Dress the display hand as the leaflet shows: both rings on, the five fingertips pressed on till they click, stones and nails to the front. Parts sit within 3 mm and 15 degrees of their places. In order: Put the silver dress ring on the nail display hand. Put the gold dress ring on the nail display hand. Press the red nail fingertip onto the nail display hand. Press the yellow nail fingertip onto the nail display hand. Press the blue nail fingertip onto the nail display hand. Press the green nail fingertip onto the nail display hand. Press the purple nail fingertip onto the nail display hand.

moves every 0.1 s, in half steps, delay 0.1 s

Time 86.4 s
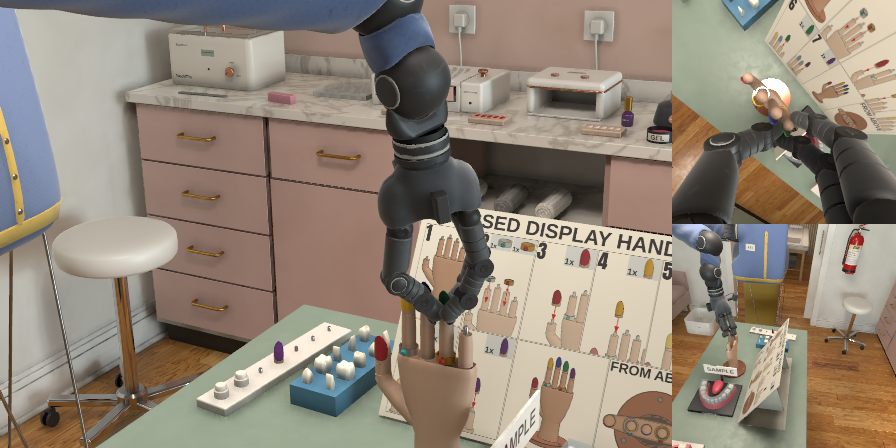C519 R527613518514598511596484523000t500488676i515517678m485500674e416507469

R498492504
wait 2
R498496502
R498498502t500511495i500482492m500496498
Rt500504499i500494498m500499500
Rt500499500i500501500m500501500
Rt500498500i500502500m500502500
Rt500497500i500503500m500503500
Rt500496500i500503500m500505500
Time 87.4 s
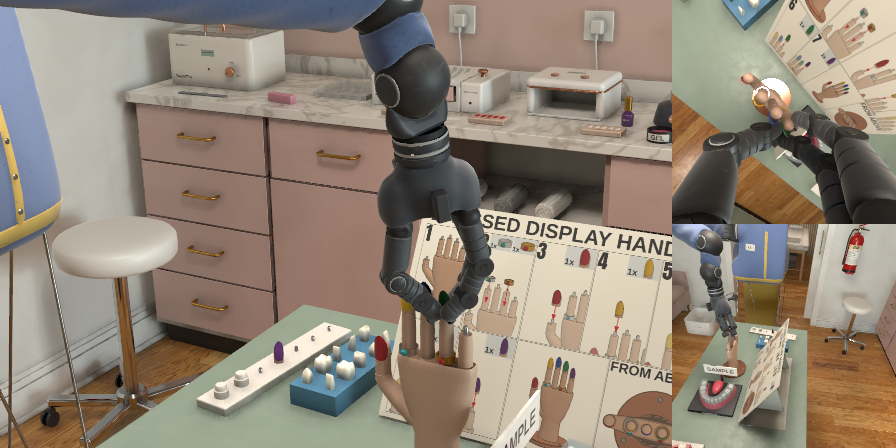C519 R526612518514599511596484523002t500486676i515519678m485501674e416507469

Rt500491500i500507499m500515502
Rt500493500m500516503
Ri500501500m500514503
Ri500497500m500508502
hold
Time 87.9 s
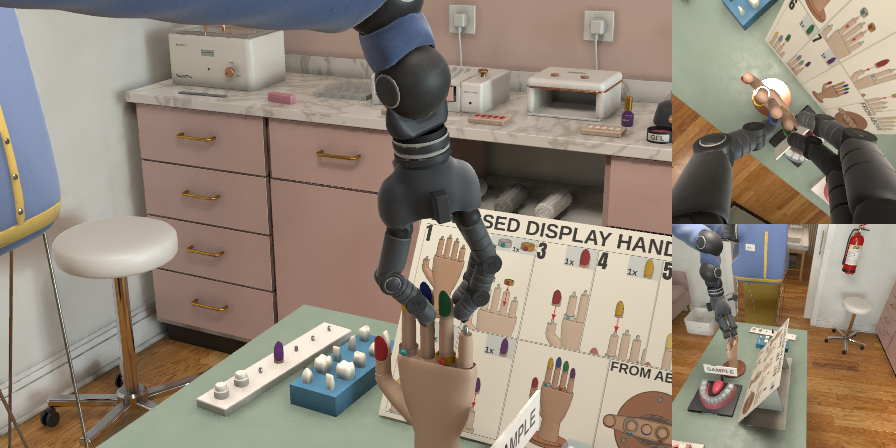C519 R526613518514599511596484523022t500477676i515525678m485519677e416507469

Ri500498500m500502501
hold
hold
R498482504
R498466504
R498456504
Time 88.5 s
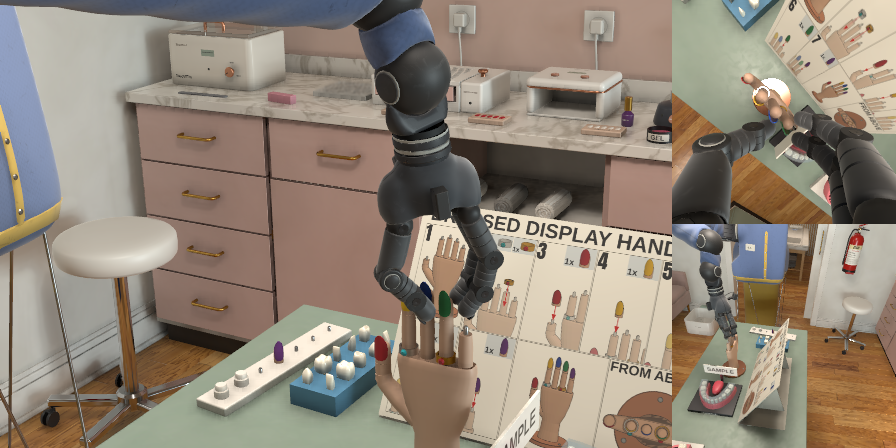C519 R526610518514599511596484523022t500477676i515522678m485521678e415506469

R498456504
R495454510
R488456521498500500500
R475472538495498494500e488480499
R463490557493494489500
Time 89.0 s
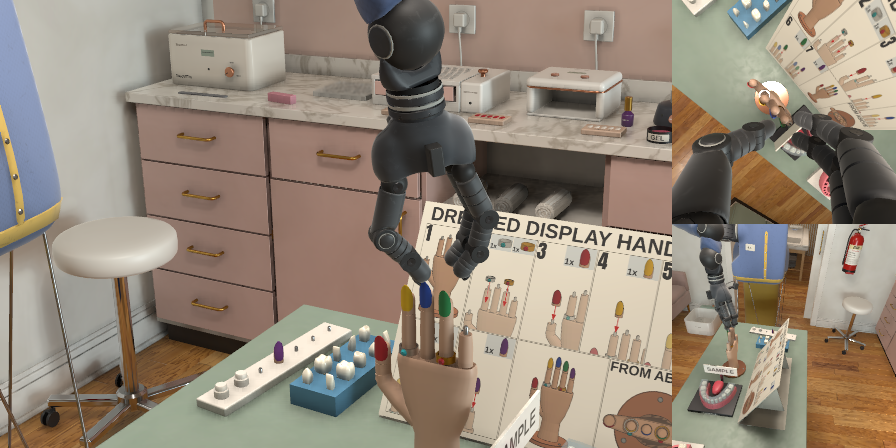C519 R524600522515598509596483524022t500477676i515522678m485521678e413500469

R454506568490488479500t500503499i500498499m500497499
R448518575486484473500t500501500i500498500m500499500
R445528579483478469500t500503499i500497499m500497499e480504482
R441536588481474466500t500507498i500494499m500494499e489504489
R440540590479472464500t500499500i500501500m500501500e502510496
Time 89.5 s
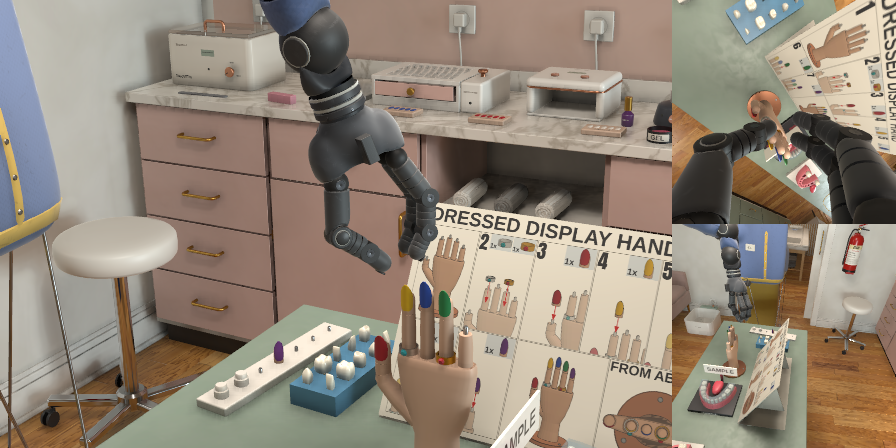C519 R511605541539592500583465543015t500481675i515519677m485518677e408499465

R438542590479470466500t500497502i500501501m500502501e514516505
R441546586482470474500t500496502e527520514
R443548585484470483500e536522521
R445550585488470499500e545520534
R447550583489470517500e548514540
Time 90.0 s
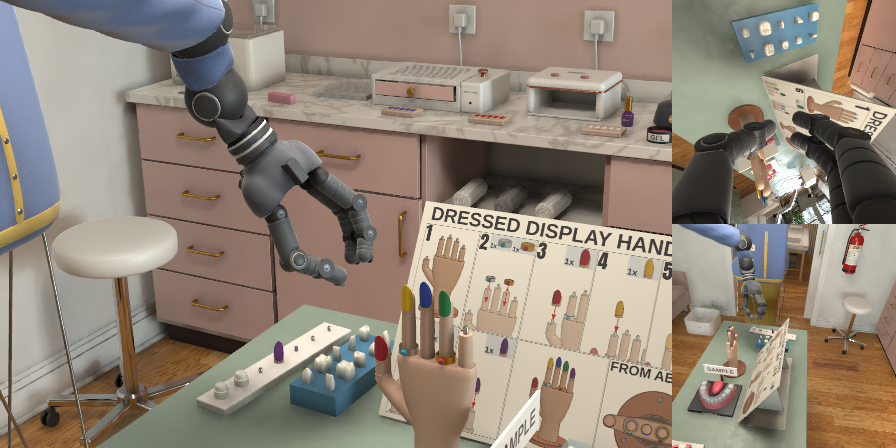C519 R496618564557582500560459569019t500478677i515520678m485520678e417502472

R451552581491470533500e553512552
R453554578490470543500e557512559
R455558578490468545500e562520567
R457562576490468547500e567526572
R460566572492472545500e567536576
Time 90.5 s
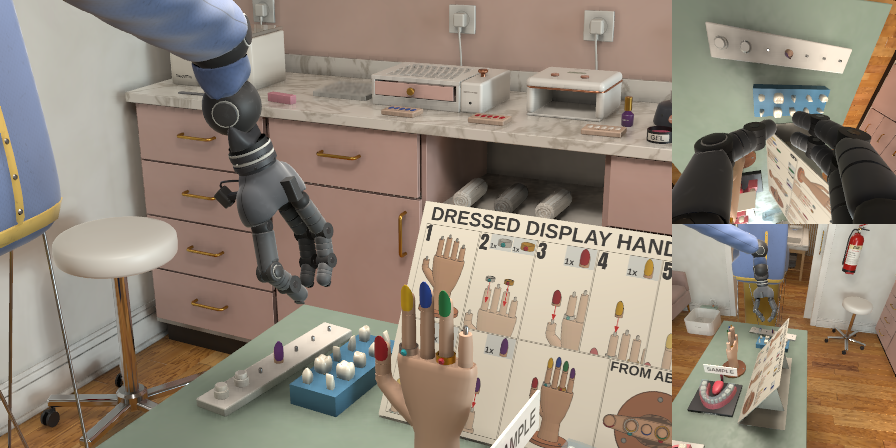C519 R483634584524597503547486587019t500478677i515520678m485520678e433505490

R464568565494474541500e563544577
R469566553495482531500
R475560540496490520500
R486544523
R493528511
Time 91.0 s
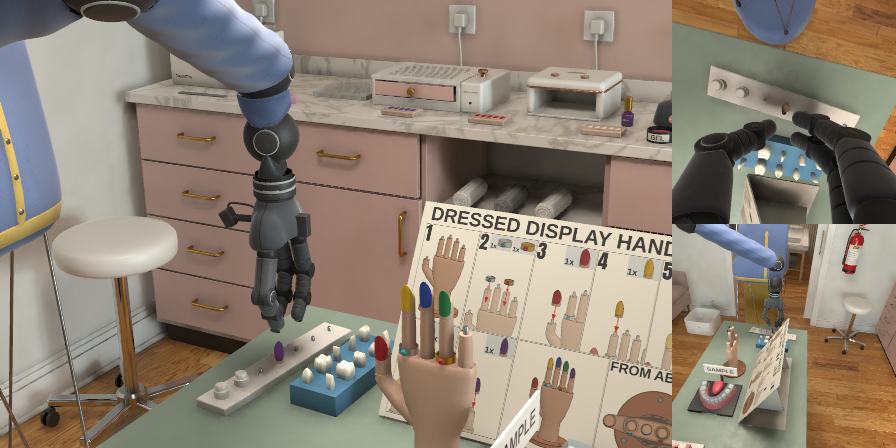C519 R475651596500600500536500593019t500478677i515520678m485520678e446516506

R496512504
hold
hold
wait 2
R498508502500498500500
R498516500500496500500
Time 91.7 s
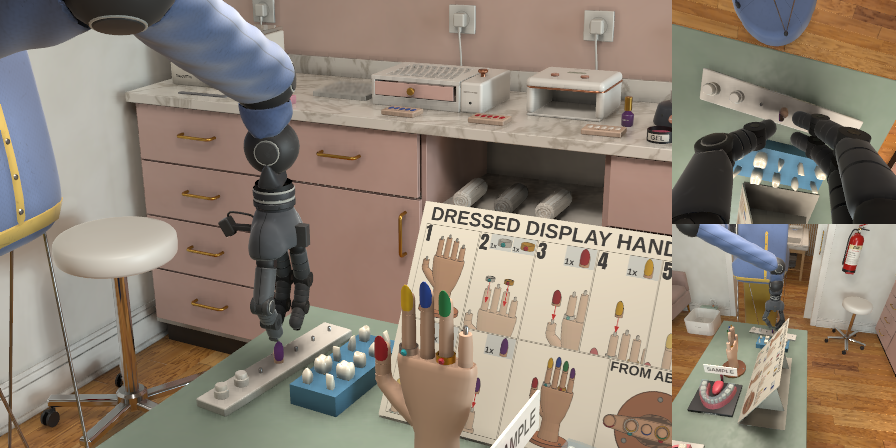C519 R475653597500600500536500593019t500478677i515520678m485520678e446518506

R498526500500496500500
R500530502e506520503
R500530504
R500526504
R498522502
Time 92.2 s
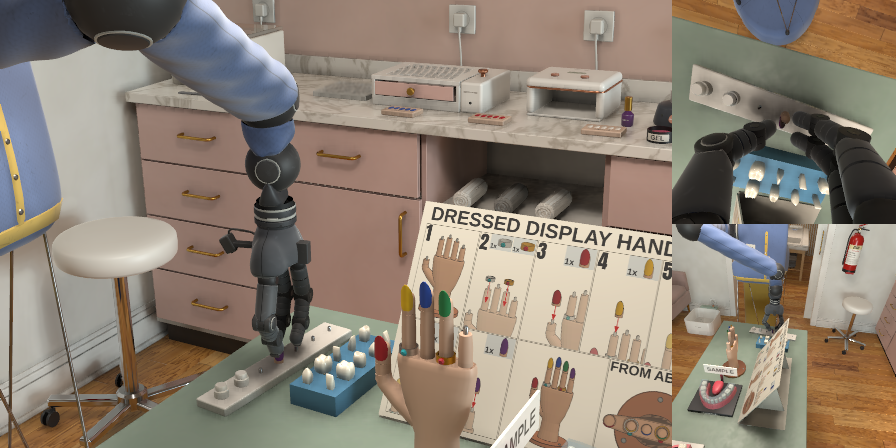C519 R475660596500600500534500594019t500478677i515520678m485520678e448522507

R498514502
hold
hold
Rt500505500i500496500m500496500
Ri500495500m500495500
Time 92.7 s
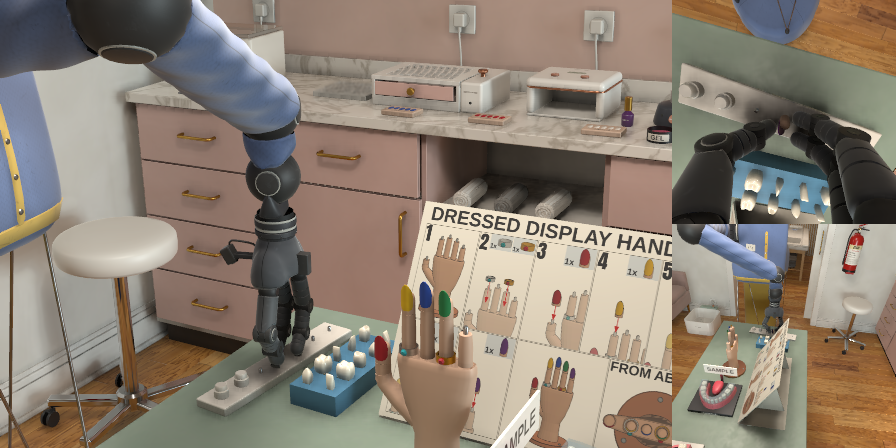C519 R475664597500600500534500594017t500479677i515519678m485519678e448525507

Rt500505500i500495500m500495500
Rt500505500i500495500m500495500
Rt500505500i500495500m500495500
Rt500500499i500500499m500494500
Rt500499499i500500499m500494500
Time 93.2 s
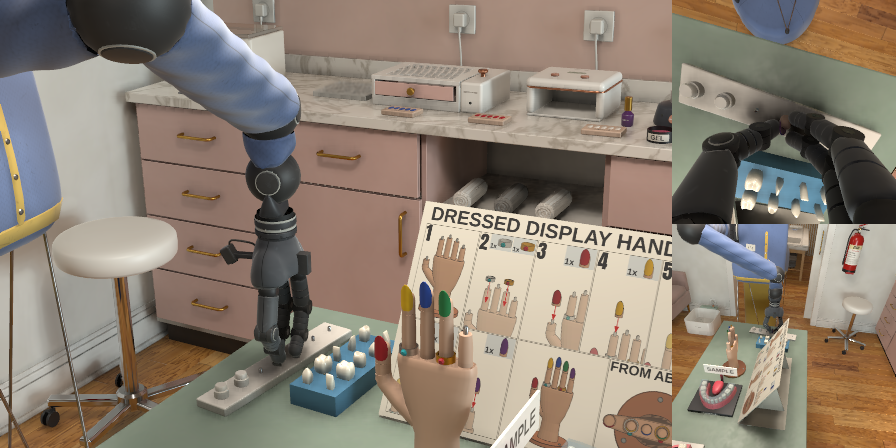C519 R475663596500600500534500594007t500484677i515515679m485511678e448525507

Rt500503499i500497499m500499499
Rt500507499i500494499m500499499
Rm500500499
hold
Rt500505498i500494498
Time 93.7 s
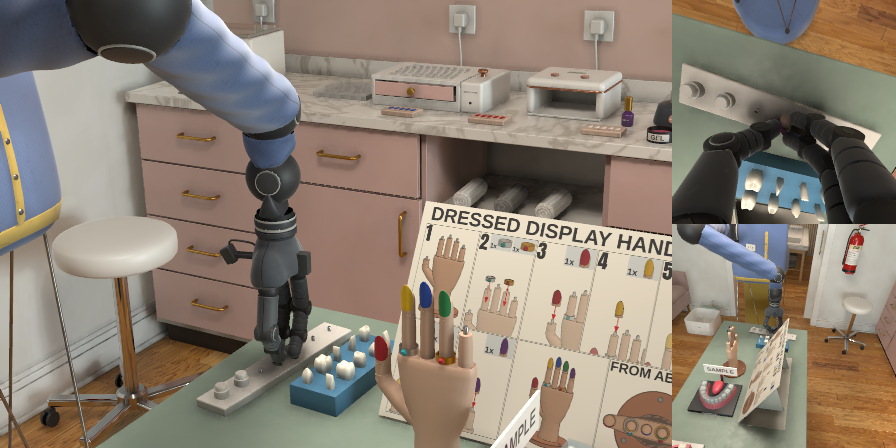C519 R475663596500600500534500594004t500486677i515515679m485509677e448525507

hold
hold
R498492502
R498484502
R500476502
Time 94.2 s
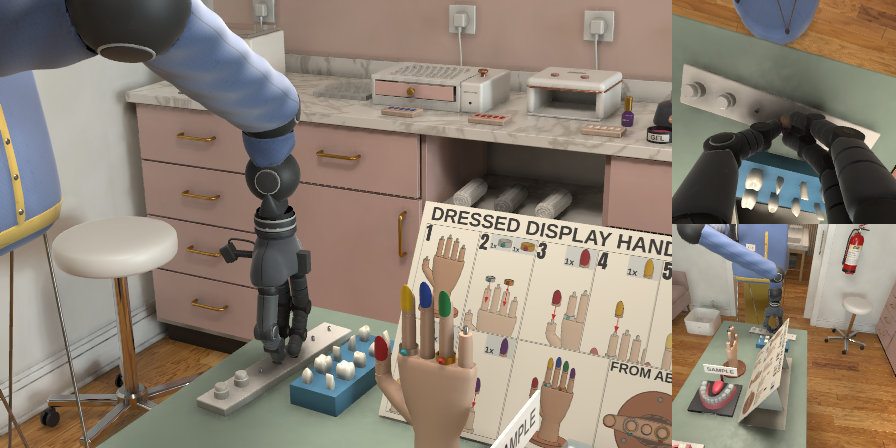C519 R474662596500600500534500594003t500486677i515516679m485509677e448524507

R500468502
R500464502
R498464504e494474499
R498470504
R500476502
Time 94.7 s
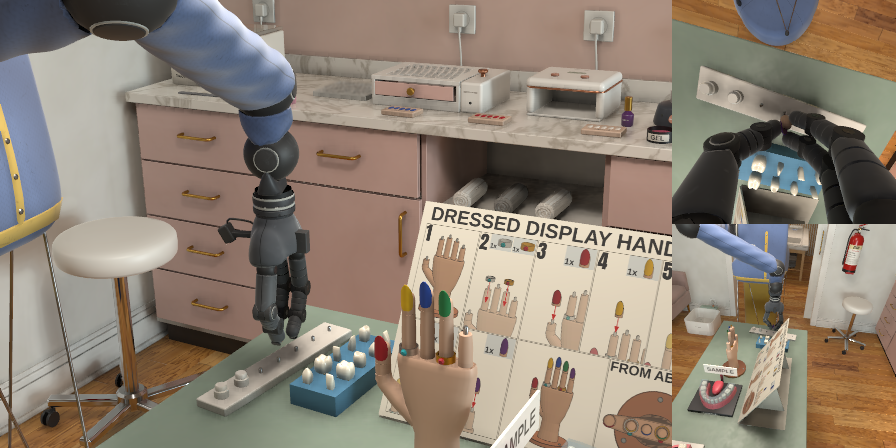C519 R475654597500600500534500594003t500486677i515516679m485509677e446518506

R500488502
hold
hold
R500482500t500506498i500492497m500498499
R504464496t500512495i500487495m500494497
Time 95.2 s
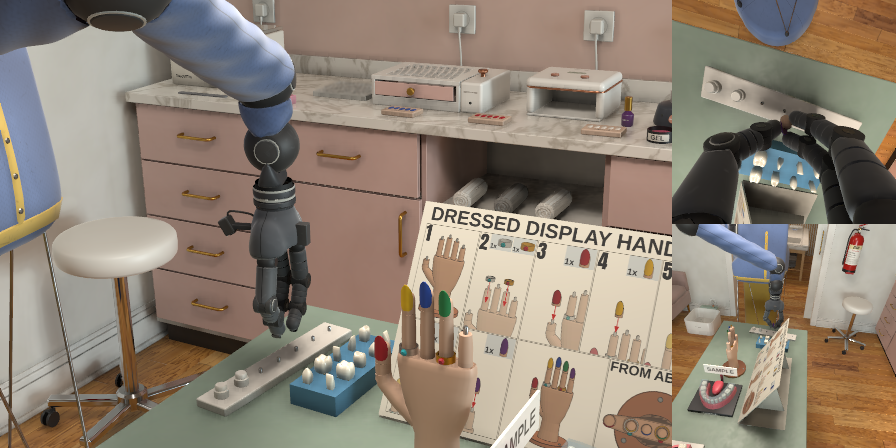C519 R475652596500600500534500594003t500486677i515516679m485509677e446517506

R511448485500502496500t500519491i500482492m500488495
R518440474501504488500t500520490i500480491m500489495e466456461
R529432459504510478500i500478491e453454444
R535428447505518467500m500494497e441460425
R541432438507522461500i500477490e437470421
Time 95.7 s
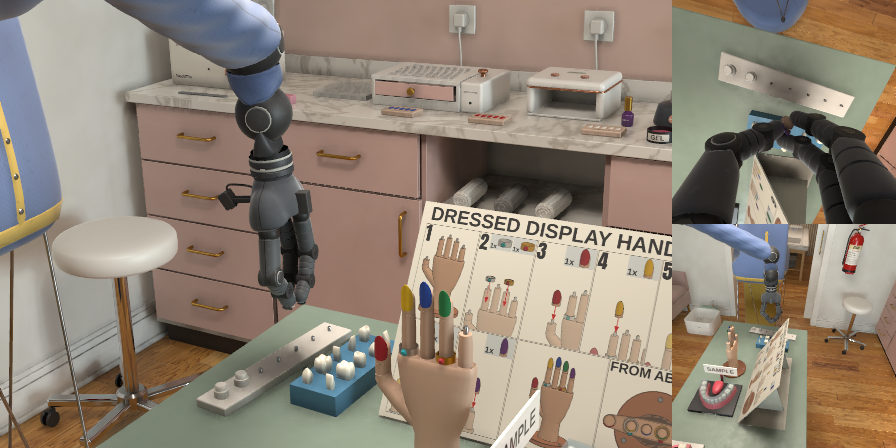C519 R481635587516599502540492591000t500489676i515516679m485501674e435505494

R544436436508524459500t500517492e435478423
R548440433508526459500t500515493i500479491m500496498
R548444433506526459500t500517492i500477490m500494497
R548448431507526461500
R552450431507526465500e449506442
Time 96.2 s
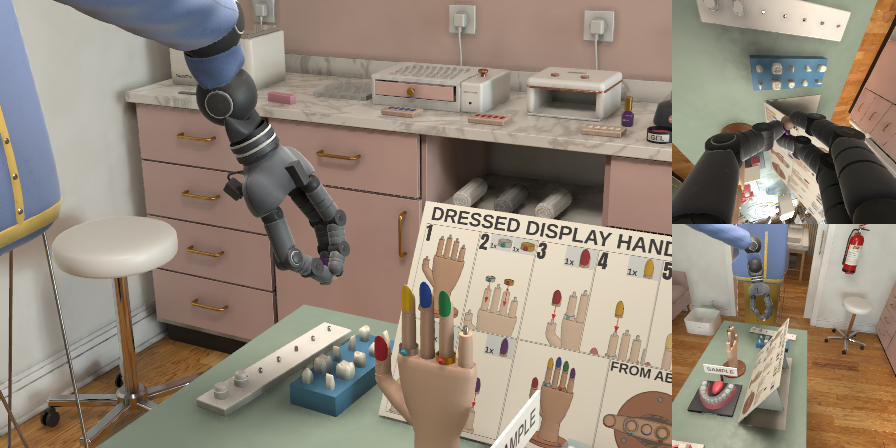C519 R495619569550586501553468579000t500489676i515516679m485501674e420501476

R554452429506524475500e451500450
R554452429507524489500e458496462
R556452427510524499500t500515493i500478491m500496498e461494467
R558452427511524507500t500509496i500483493m500501500e467496473
R560454426514524519500t500506498i500485494m500503501e476496482
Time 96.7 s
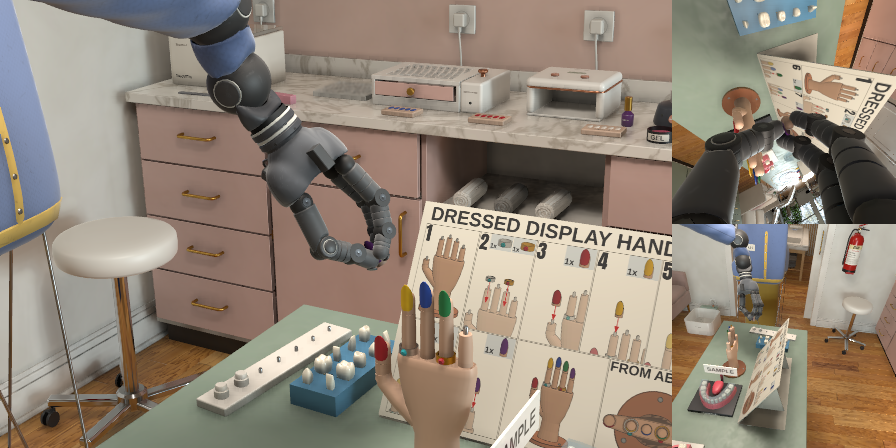C519 R510607548556582496566458562000t500489676i515516679m485501674e409499467

R560454426518524526500t500506498e487496491
R561454422521524532500e500498500
R563458422521522534500e515500513
R563468422519520534500e532506525
R562482424519520534500t500508496m500499500e548512538
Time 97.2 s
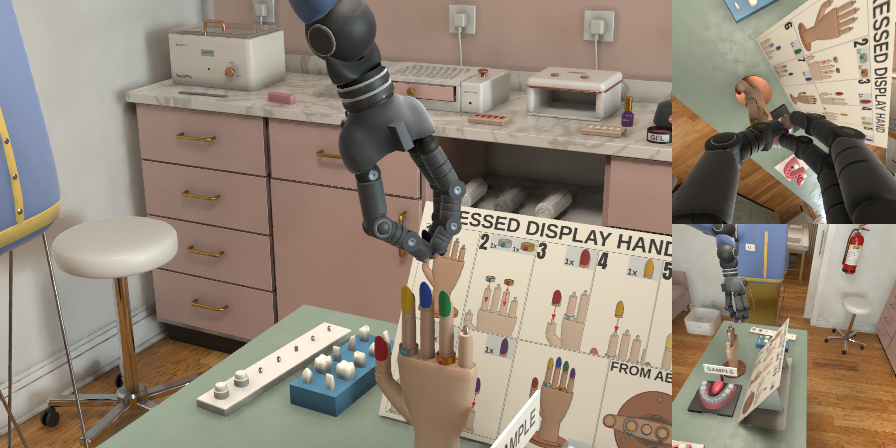C519 R527597527530595504587471539000t500488677i515516679m485503675e411498468

R553512437517516531500t500510496i500484494
R540540452512510523500
R522548474505506514500i500483493m500498499
R507540491501502506500
R498528500
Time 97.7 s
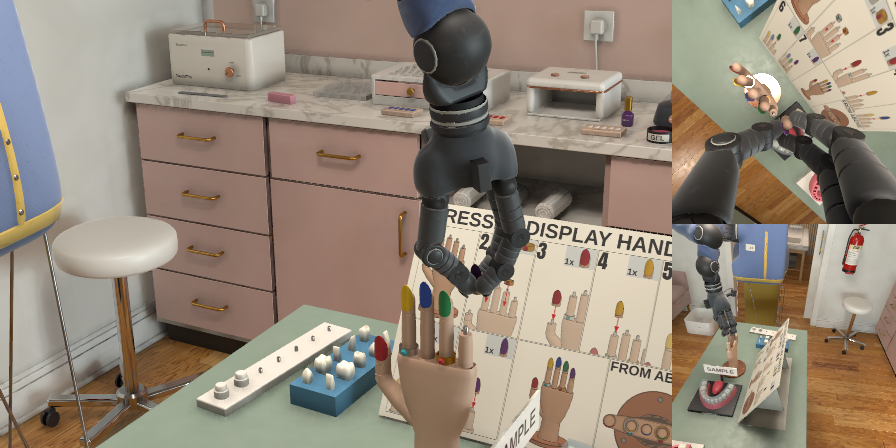C519 R536606516511599512595485529000t500488677i515516679m485502674e421505475

R496520504
R498510504
hold
hold
hold
